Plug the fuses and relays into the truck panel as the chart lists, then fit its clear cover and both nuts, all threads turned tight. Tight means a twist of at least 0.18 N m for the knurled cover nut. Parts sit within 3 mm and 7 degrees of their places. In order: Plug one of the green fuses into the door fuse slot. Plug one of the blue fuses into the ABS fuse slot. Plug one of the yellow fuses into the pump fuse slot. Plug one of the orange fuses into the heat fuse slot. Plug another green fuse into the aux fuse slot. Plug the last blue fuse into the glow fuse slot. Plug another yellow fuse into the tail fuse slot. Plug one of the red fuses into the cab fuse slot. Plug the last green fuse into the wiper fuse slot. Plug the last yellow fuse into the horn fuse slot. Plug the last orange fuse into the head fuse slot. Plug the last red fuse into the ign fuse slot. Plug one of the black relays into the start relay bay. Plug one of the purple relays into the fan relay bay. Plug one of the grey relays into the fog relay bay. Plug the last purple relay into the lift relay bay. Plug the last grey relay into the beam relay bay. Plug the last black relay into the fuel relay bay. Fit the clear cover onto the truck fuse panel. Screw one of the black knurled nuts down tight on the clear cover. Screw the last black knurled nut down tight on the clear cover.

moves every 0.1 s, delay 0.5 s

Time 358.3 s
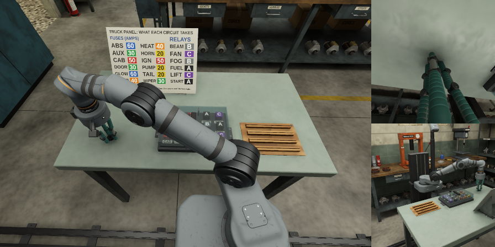C554 R422660348500600501553499585025e476583323 E502554

R500496500500500500490
R500491500500500500490
R500486500500500500490
R500484500
R500487500500500499500
R499492499
R499496500
hold
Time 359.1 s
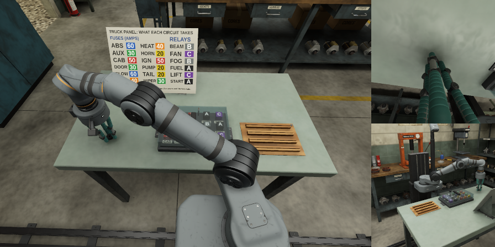C554 R422657348500600501553499585025e476582323 E502554

R501500501
hold
R500499500
R502493500500499500500
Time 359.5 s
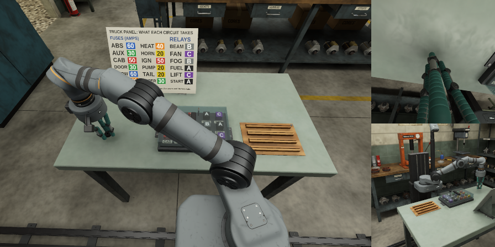C554 R422652348500600501553499585024e475580322 E502554

R507486502500496500500
R519480505500490500500
R531477509499483500500
R542477512499477500500
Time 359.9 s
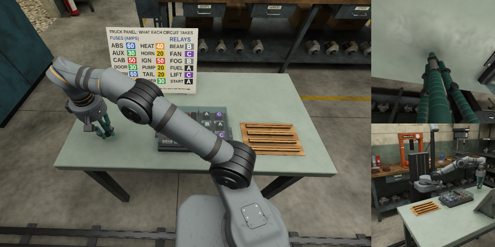C554 R422652348501600501553499585024e475580322 E502554

R547481513499474499500
R550485513499472499500
R550488513499472499500
R551490514499472499500e541485503
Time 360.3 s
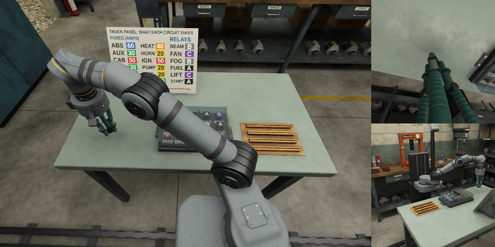C554 R428645349500600501543499590024e479576322 E502554

R551491514499471498500e539488502
R551493514499471499500
R551494514500471499500
R552495513500471499500
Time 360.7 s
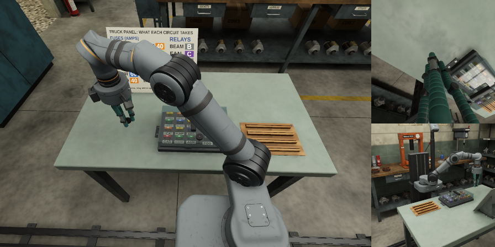C554 R448638355499600501505499600024e496565324 E502554

R552496514499471499500
R551498514499472499500
R551499514500472499500
R551500514500471499500
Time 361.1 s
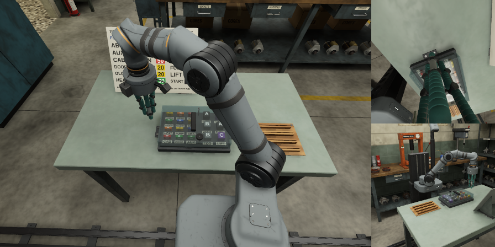C554 R470634361499600500463500593024e514558325 E502554

R550502514500471499500
R545506513500475500500
R537508510500479500500
R523510506500487499500
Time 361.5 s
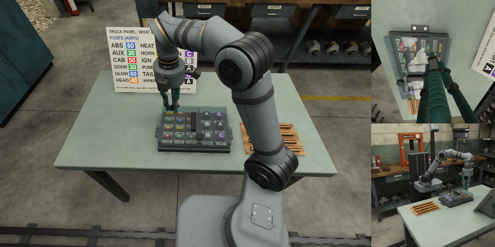C554 R492633366500600500427500569024e530553324 E502554

R510511503500494499500
R503508501
hold
hold
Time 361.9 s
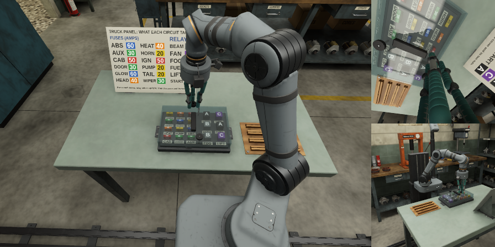C554 R512634372499600500406499535024e543551323 E502554

hold
R498499499
hold
R499503499
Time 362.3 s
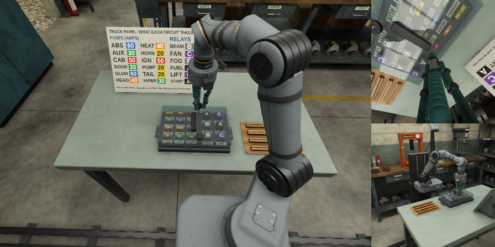C554 R517638373500600499404500527024e546552324 E502554

R500507500
R500508500
R499507500501499500500
hold
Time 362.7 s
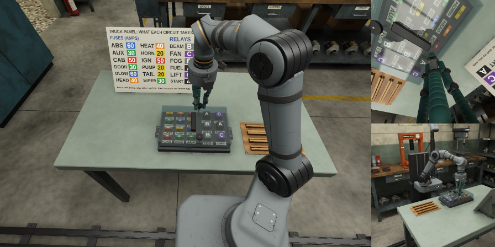C554 R517637373500600500404500527024e546552324 E502554

hold
R499501500500513500500
R499501500500528500500
R499501500500542500500e501504501
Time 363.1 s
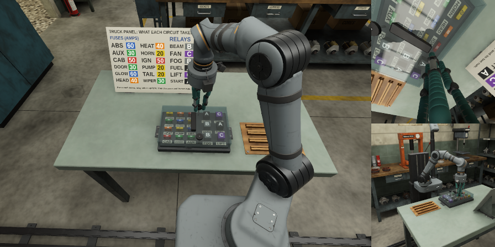C554 R517640373500600500404500527024e546552324 E502554

R499501500500552500500
R499501500500557500500
R499501501500558500500
R499501501501558500500
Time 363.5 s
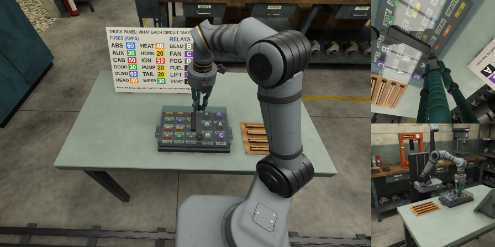C554 R517640373500600500408500539024e546552324 E502554

R499501500501558500500
R499501500501558500500
R499501500501557500500
R499501500501557500500
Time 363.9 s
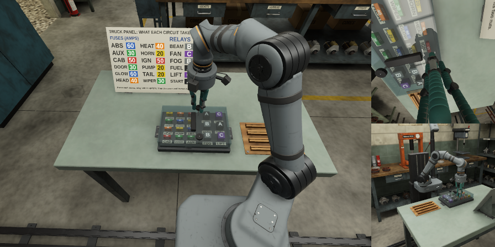C554 R517641373501600500461500592024e546553324 E502554

R499501500501558500500
R500501500501558500500
R500501500501557500500e501503500
R499501500501557500500
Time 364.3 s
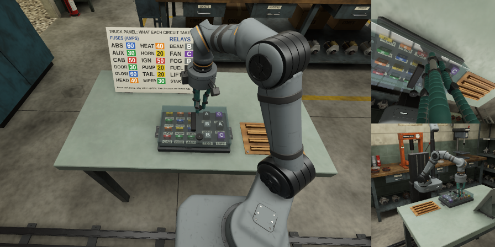C554 R517641373500600500545500589024e546552324 E502554

R499501500501557500500
R499501500500558500500
R500501500501558500500
R499501500501557500500
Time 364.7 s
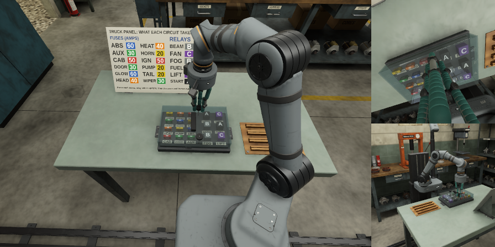C554 R517641373500600500597500524024e546552324 E502554

R499501500500557500500
R499501500500558500500
R499501500500558500500e501503501
R499501500500557500500
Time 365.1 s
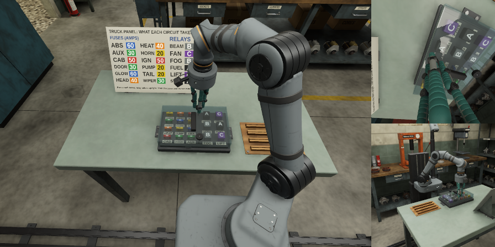C554 R517640373500600500582500442024e546553324 E502554

R499501500501557500500
R499501500500558500500
R499501500500556500500
R499501500500546500500
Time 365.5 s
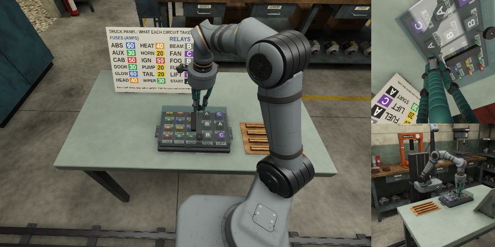C554 R517641373500600500510500400024e546552324 E502554

R499501500500535500500
R499501500500520500500
hold
hold
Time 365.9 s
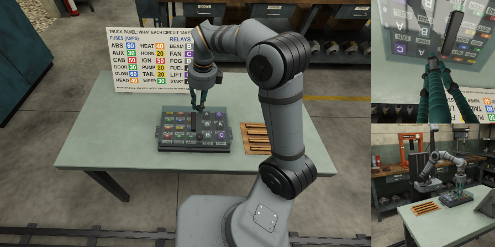C554 R517641373500600500431500428024e546553324 E502554

hold
R499501500500499500513
hold
hold
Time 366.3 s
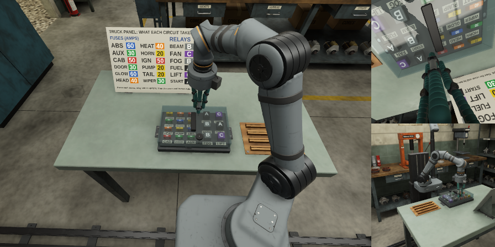C554 R517641373500600500407500463024e546553324 E502554

hold
hold
hold
R501497501500499500500
R500491500500496500500
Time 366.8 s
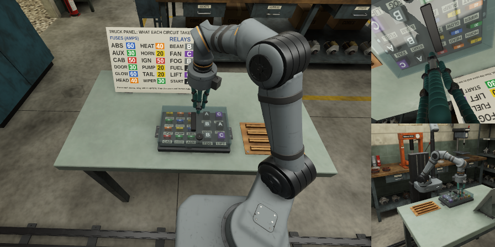C554 R516641373500600500407500463029e546553324 E502554

R500489500500488500500
R499492500500478500500
R500496500500467500500
R500499500500455499500
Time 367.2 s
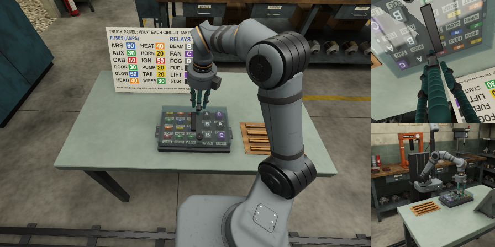C554 R516641373500600500407500463037e546553324 E502554

R501500500500447499500
R500500500500445500500
R500500500500445500500
R500500500500445500500e501503501
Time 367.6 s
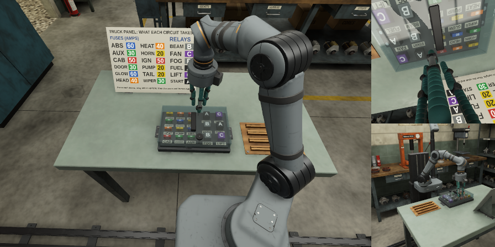C554 R516637373500600500416500446037e546552324 E502554

R500500500499445500500
R500500500499445500500
R499500500500445500500
R499500500500445500500
